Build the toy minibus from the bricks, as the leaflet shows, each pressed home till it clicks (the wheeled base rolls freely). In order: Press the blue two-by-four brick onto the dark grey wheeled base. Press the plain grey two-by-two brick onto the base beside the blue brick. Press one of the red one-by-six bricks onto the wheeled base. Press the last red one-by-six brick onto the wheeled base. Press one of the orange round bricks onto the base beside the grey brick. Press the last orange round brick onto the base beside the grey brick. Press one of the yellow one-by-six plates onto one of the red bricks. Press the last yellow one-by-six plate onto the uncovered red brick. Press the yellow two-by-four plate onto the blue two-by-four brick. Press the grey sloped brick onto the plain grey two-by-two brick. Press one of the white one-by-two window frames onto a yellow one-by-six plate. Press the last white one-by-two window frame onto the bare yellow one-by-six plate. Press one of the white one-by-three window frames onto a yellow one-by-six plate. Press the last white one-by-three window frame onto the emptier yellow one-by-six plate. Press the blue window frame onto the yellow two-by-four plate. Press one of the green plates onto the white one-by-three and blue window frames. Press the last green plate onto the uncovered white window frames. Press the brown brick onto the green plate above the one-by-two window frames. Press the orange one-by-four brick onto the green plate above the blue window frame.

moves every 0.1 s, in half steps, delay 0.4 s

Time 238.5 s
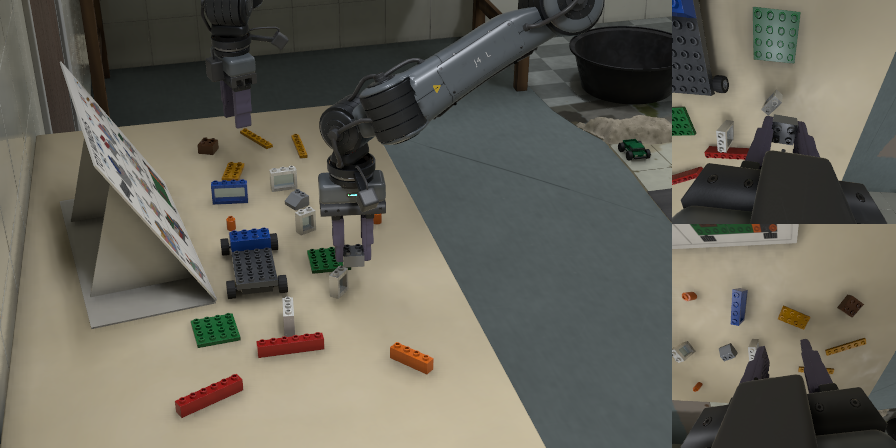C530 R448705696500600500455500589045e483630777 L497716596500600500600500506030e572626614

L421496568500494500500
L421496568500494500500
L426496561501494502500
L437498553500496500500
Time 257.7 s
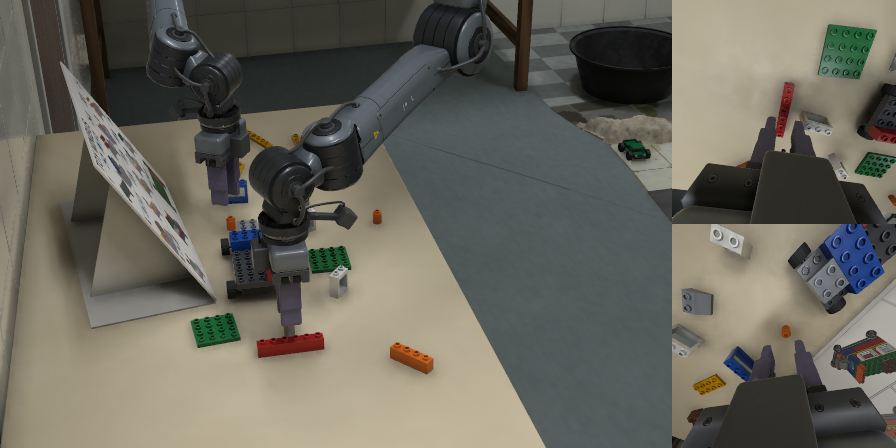C530 R445720650499600500461500408030e415637722 L476720561500600500482500598024e537641622

L497512500
L496524498
L497540500
L499550498
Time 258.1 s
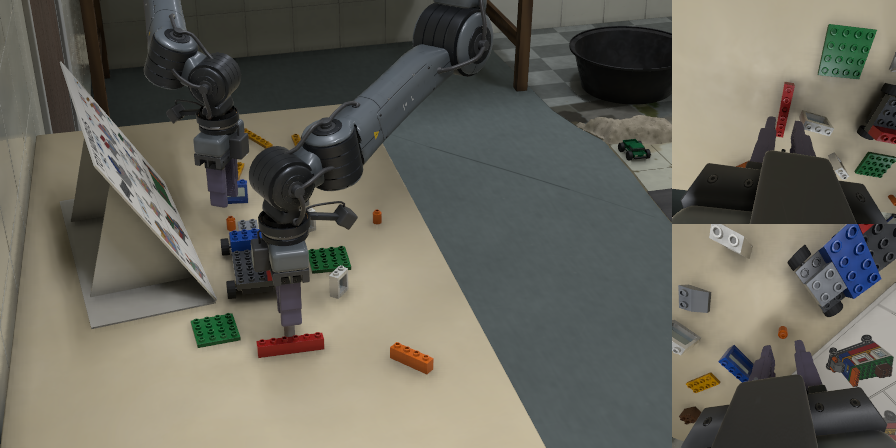C530 R445720649499600500464500407030e414637721 L476720561500600500482500598024e537641622

L500546500
L500532500
L500516500
L500504500
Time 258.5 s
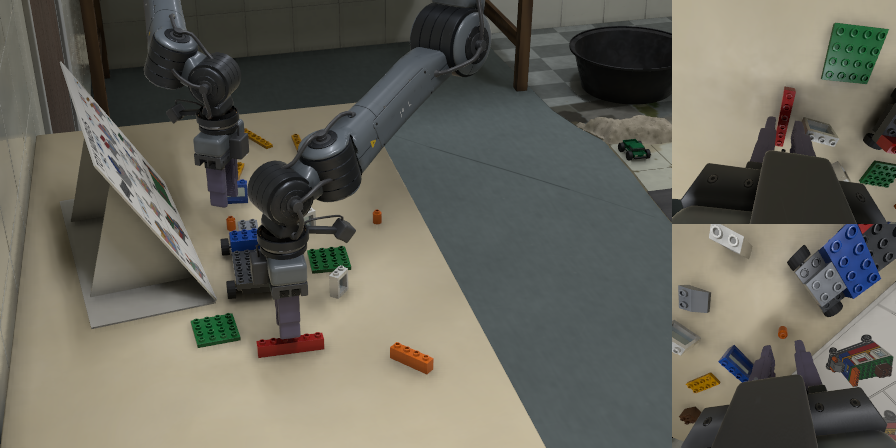C530 R445720649499600500464500407030e414637721 L475726561500600500482500598024e536640620

hold
L500500500500500500477
hold
hold
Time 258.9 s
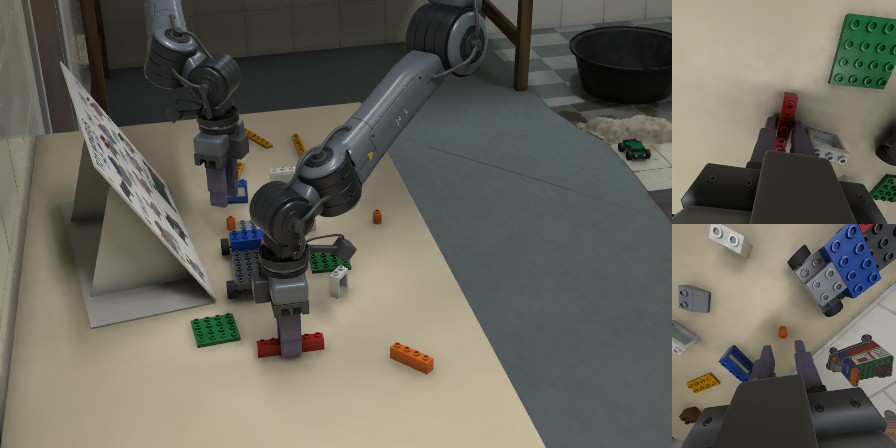C530 R445720649499600500464500407030e414637721 L475732560500600500482500598024e534639617

hold
hold
hold
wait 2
R502512499 L500486500
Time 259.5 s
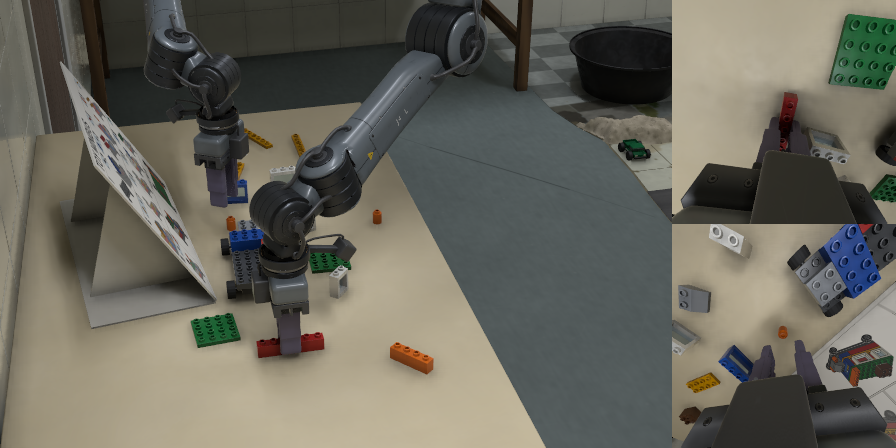C530 R445720649499600500464500407030e414637721 L475732560500600500482500598015e534639617

R502524499 L500470503
R500538500 L498446507
R498548501 L494430515500502500500
R500542500 L490444520500514500500
R500530500499500498470 L488472524500526500500
L488490527500534500500
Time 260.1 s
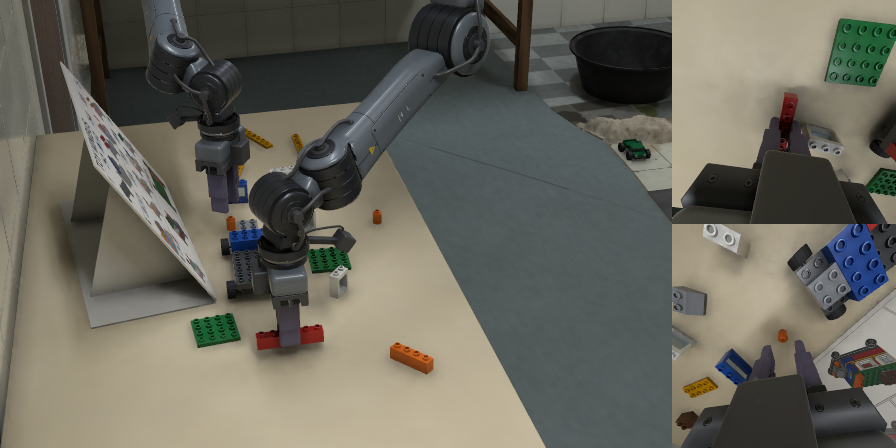C530 R445724649499600500464500407030e413637720 L475728561500600500482500598015e535640618

R498504501 L488496527500536500500
L485498529500538500500
L483498533500538500500
L482500536502536499500
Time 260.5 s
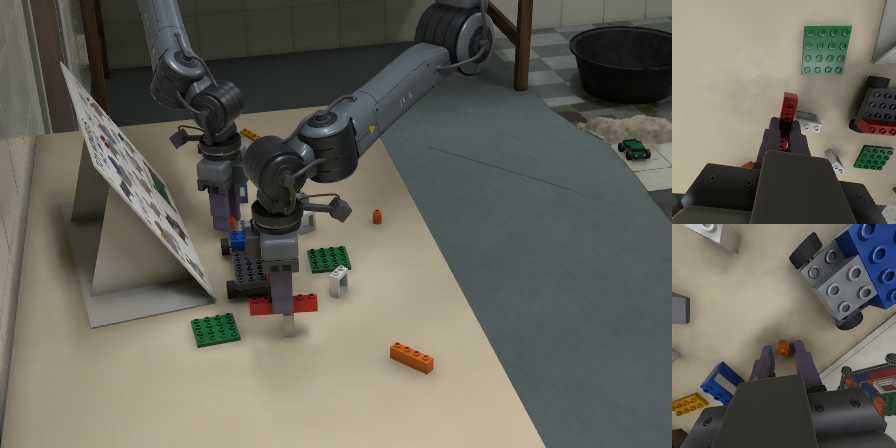C530 R445732649500600500464500407030e411636717 L473717565500600500496500600015e538642624

L482500536502538499500
L482500536500538500500
L484500535500538500500
L485500536500538500500
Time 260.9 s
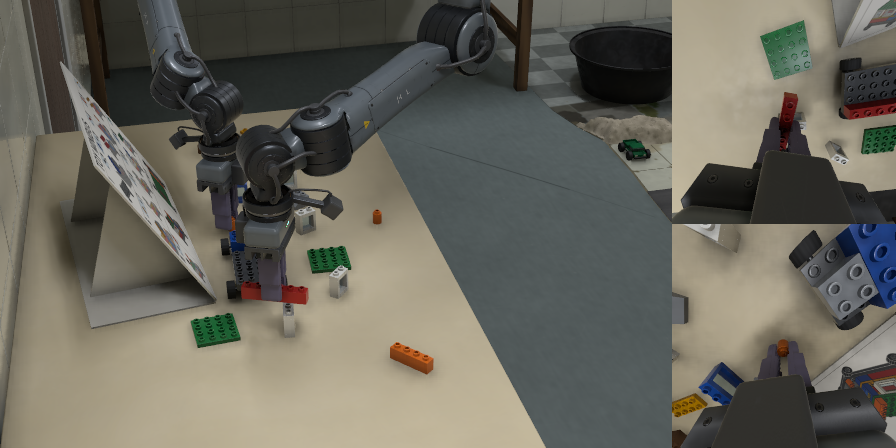C530 R445732649500600500464500407014e411636718 L469717572500600500524500597015e539642624

L482498536500536500500
L482500536500536500500
L482500536500538500500
L484500535500538500500
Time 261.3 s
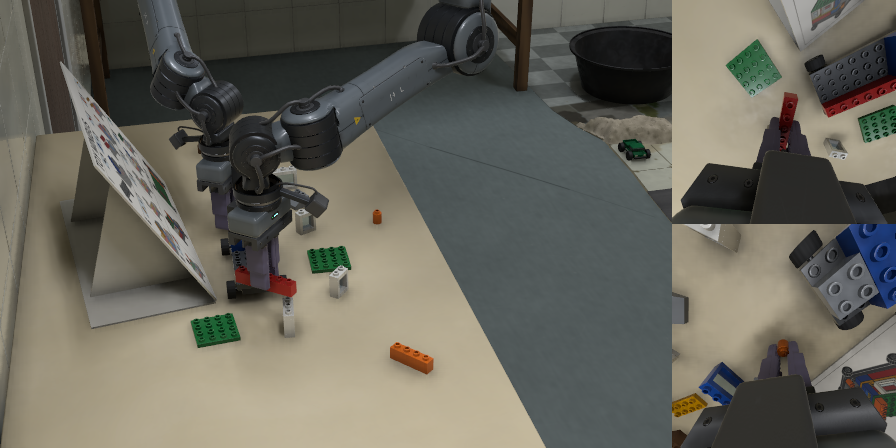C530 R445732649500600500464500407014e411636718 L466717580500600500551500586015e539642625

L484500535501536502500
L482500536503536500500
L481498537502538499500
L481498534500538500500
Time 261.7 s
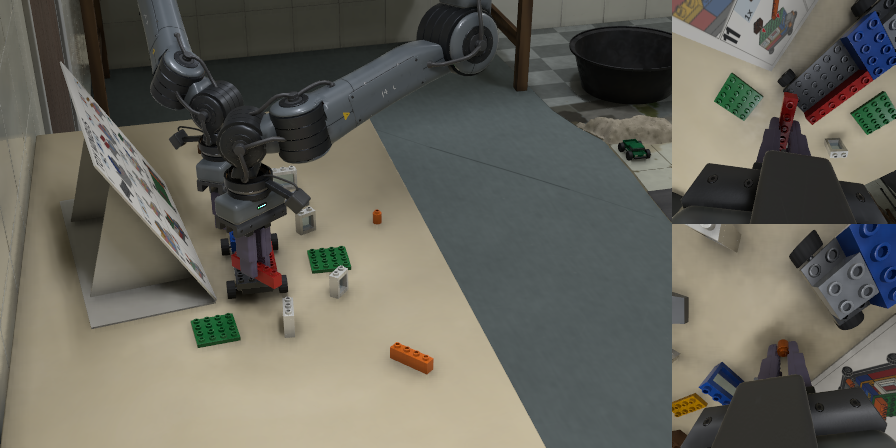C530 R445732649500600500464500407014e411636718 L462717588500600499574500568015e539642624

L484500535500536500500
L485500534500534500500
L485500529500532500500
L490500520500524500500
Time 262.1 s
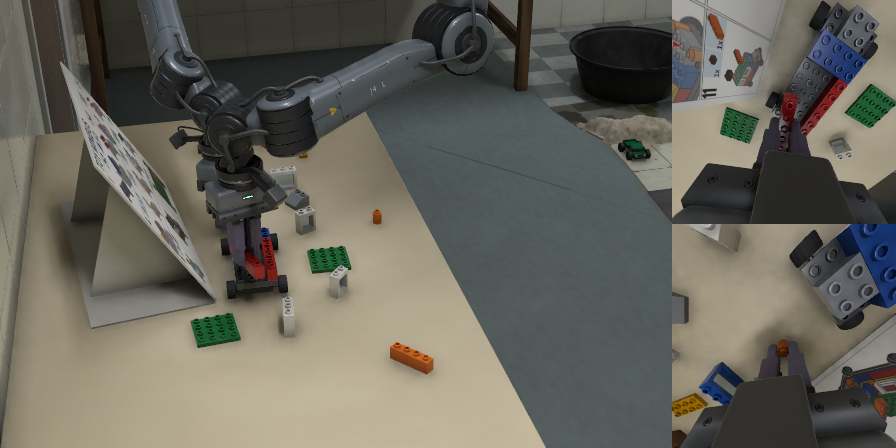C530 R445732649500600500464500407014e411636718 L458717596500600500590500544015e537641624

L495500514500512500500
L498500507500506500500
hold
hold
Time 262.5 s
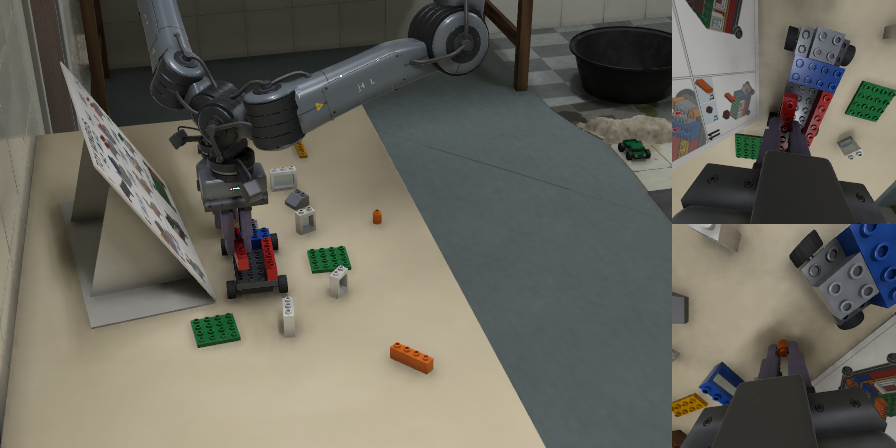C530 R445732649500600500464500407014e411636718 L454717603500600500598500520015e535641622

hold
L501512502
L501524502
L500528503
L500526503
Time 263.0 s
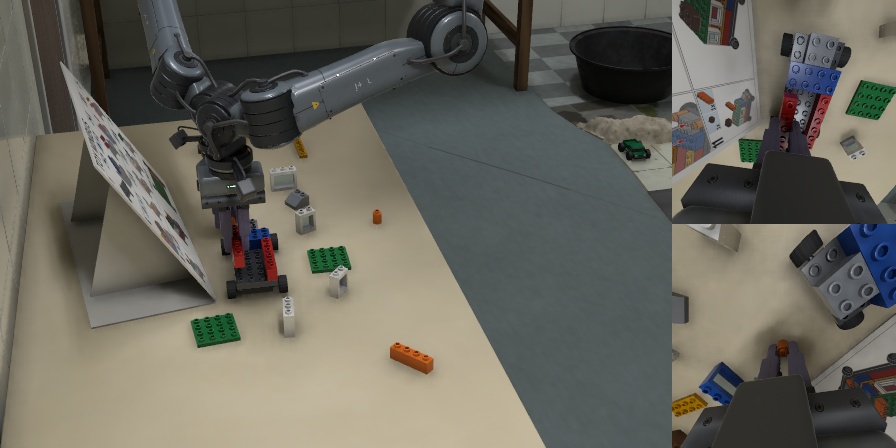C530 R445732649500600500464500407014e411636718 L454717604500600500599500516015e535641622

L500518503
L498508501
L500506500
L501508502
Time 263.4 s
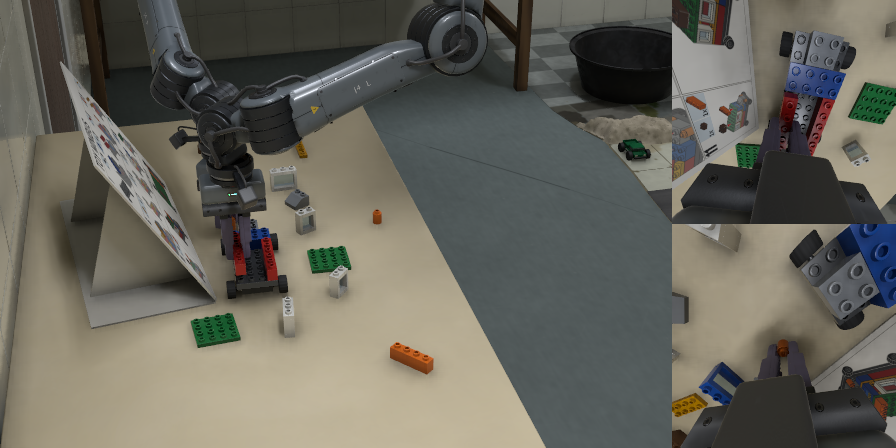C530 R445732649500600500464500407014e411636718 L454721605500600500599500516015e534640620

L504512502502500499500
L508518504
L511524504
L512524506
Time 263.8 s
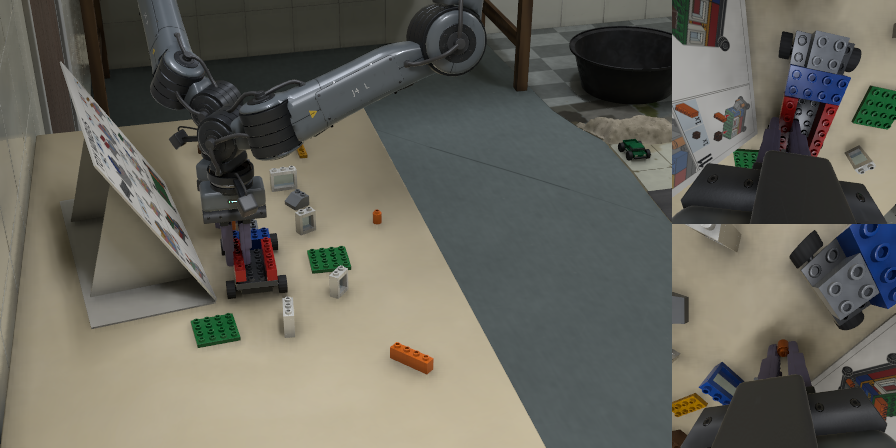C530 R445732649500600500464500407014e411636718 L454724605500600500599500516015e534640619

L513526508
hold
hold
hold
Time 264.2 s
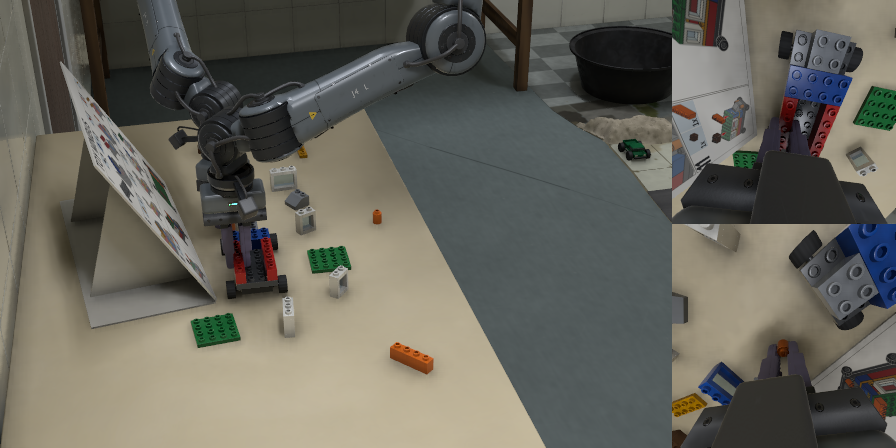C530 R445732649500600500464500407014e411636718 L454724605500600500599500516015e534640619

L508516504
L504506502499500498510
L502504503499500498509
hold
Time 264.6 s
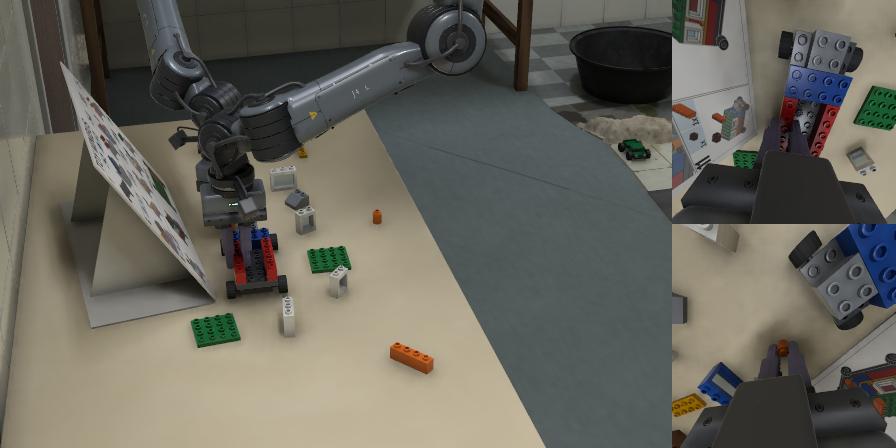C530 R445732649500600500464500407014e411636717 L454724605500600500599500516015e534640619

L503504500
hold
L500502500500500500500
L500498500
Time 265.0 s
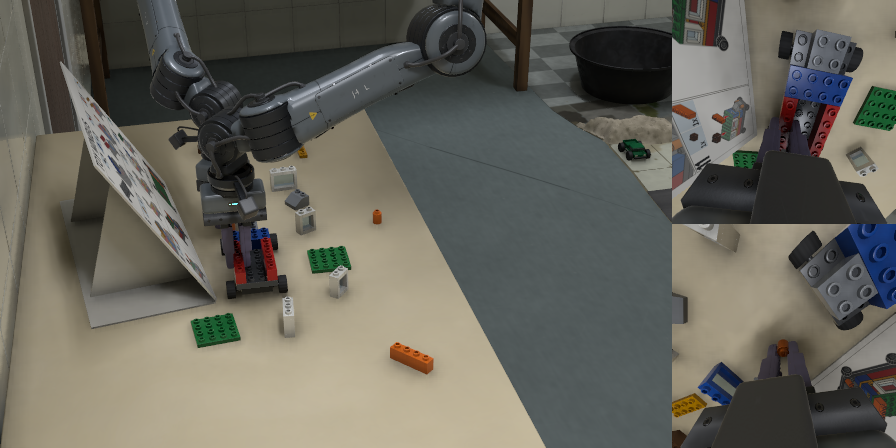C530 R445732649500600499464500407014e411636718 L454724605500600500599500516015e534640619

L500486500e504504512
L501470502
L507452510
L522446519500496500506
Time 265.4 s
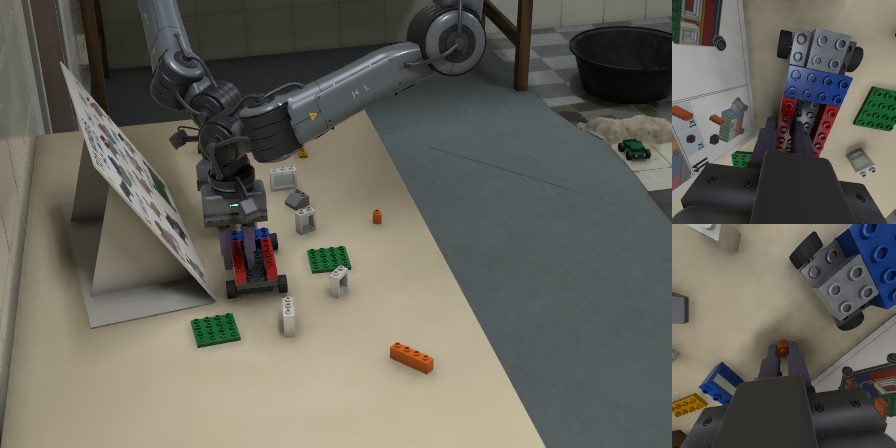C530 R445732649500600500464500407014e411636718 L454725605500600500599500516024e534640618

L548468537500488500500
R502500499 L570496553499480498500
R502494496500496500500 L583510563499478498500
R502486489500492500500 L581512564500478500500
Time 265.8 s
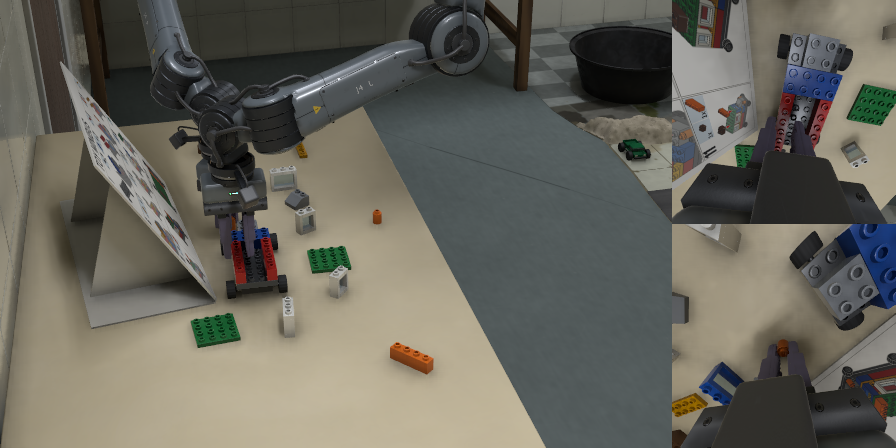C530 R445732649500600500464500407014e411636718 L455718606500600500599500516024e536641623

R502472479500486500500 L580512562500478500500
R504458472500478500500 L580512562502478499500
R506448465501472502500 L580514562502478499500
R505444461501468502500 L580514562500478500500
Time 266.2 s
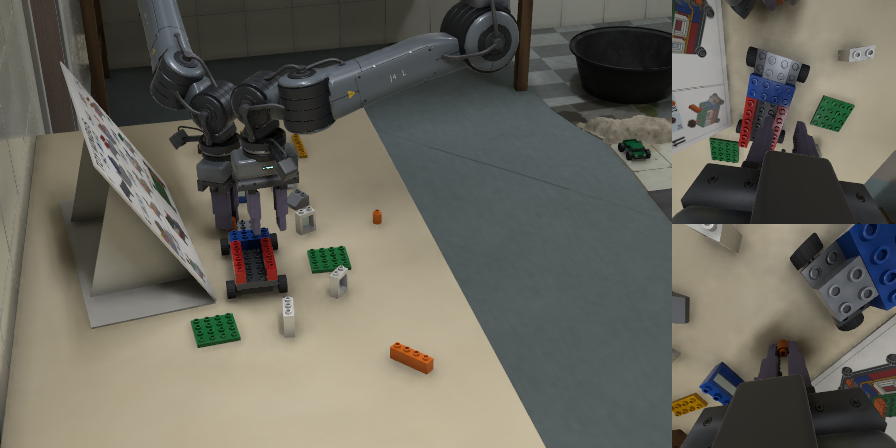C530 R445732649500600500465500406014e411636717 L468715616500600499596500528030e550644633

R505442456502468499500 L581512561500480500500
R504444459502468499500 L579510561500480500500
R505458466500470500500e511502449 L569510555501482502500
R507472472500472500500e457476433 L559510548501484502500
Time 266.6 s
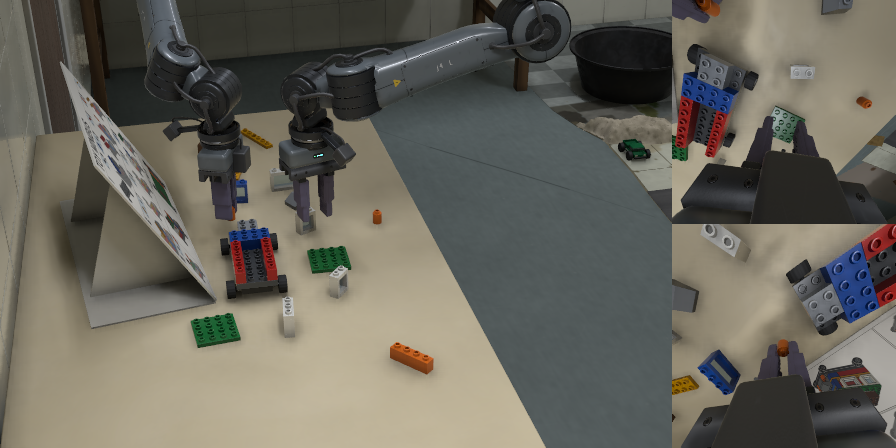C530 R446723643500600500480500402014e412637713 L486717630500600500590500544030e570641635

R503496480501478502500e438466434 L545508536500488500500
R496524481503488500500e466478458 L530504523500492500500
R502536486502494499500 L519502516502496499500
R504528492 L509502508
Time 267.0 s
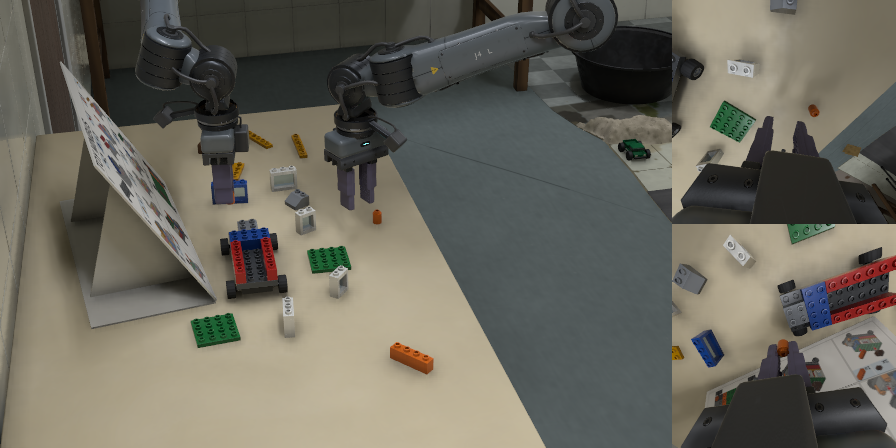C530 R447711635500600499505499400014e417639703 L503720643500600500582500557030e585634627

R499518498
hold
hold
hold
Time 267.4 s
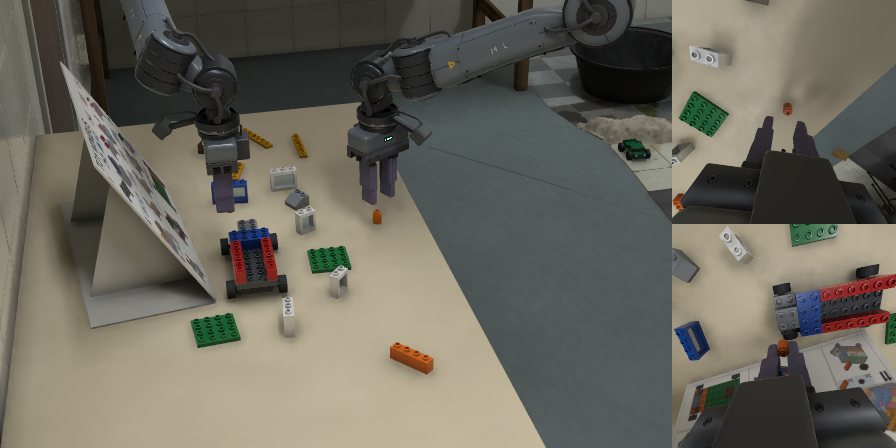C530 R448714630500600501516501401014e409634693 L511721649500600500578500563030e589631623

hold
R500506500 L500510500
R502512499 L501522502
R500518497 L500536503
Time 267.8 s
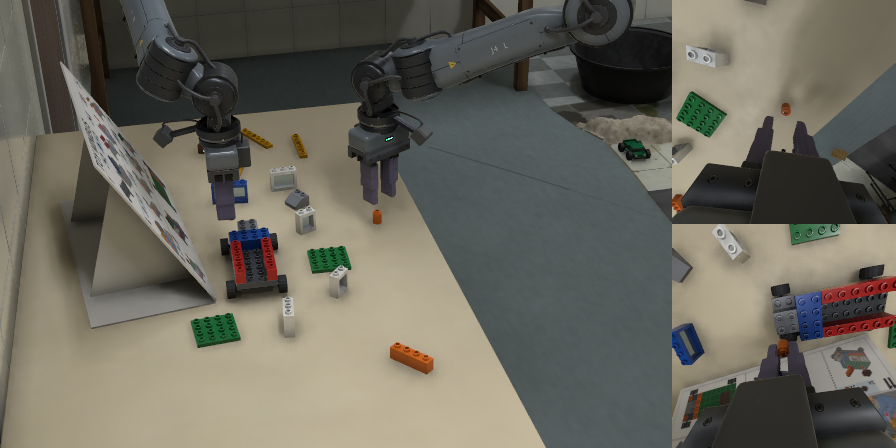C530 R447717630500600500516500401014e409634694 L511721649500600500578500563030e589631623

R500522497 L500546503
R500522500 L500540500
R503516500 L500528500498500501471
R503510500 L501514502
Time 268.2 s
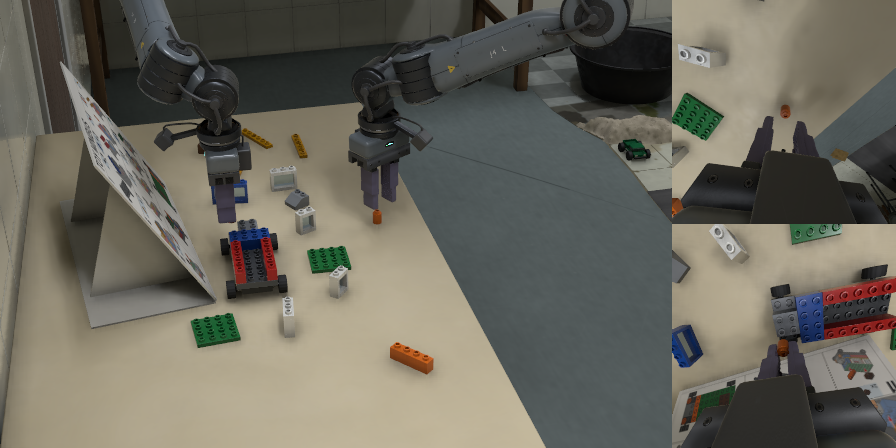C530 R448718630500600500516500401014e409634694 L511724650500600500578500563030e588631622

R500506500
R500506500
R500506500
R501504502
